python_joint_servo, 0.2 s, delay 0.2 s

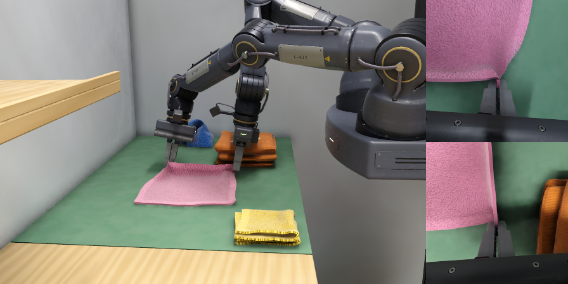R joints 13 62 25 117 78 -42 -87, 415 -107 809, 18 1 -98, 6 -100 0, 3. L joints -29 97 7 30 -46 67 143, 610 -110 810, 19 21 -96, 98 3 21, 3. Torso joints 584. Base. Camera 336 1107 1192, 11 -96 -25, -99 -11 -2
right.servo_j([0.220, 1.086, 0.438, 2.034, 1.365, -0.728, -1.520])
right.gripper.move(0.003)
left.servo_j([-0.502, 1.693, 0.128, 0.517, -0.798, 1.171, 2.497])
left.gripper.move(0.003)
torso.move(0.584)
base.move(0.000, 0.000, 0.000)

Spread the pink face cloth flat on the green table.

right.servo_j([0.221, 1.091, 0.434, 2.028, 1.376, -0.727, -1.526])
right.gripper.move(0.000)
left.servo_j([-0.504, 1.704, 0.128, 0.502, -0.797, 1.174, 2.493])
left.gripper.move(0.001)
base.move(0.000, 0.000, -0.001)
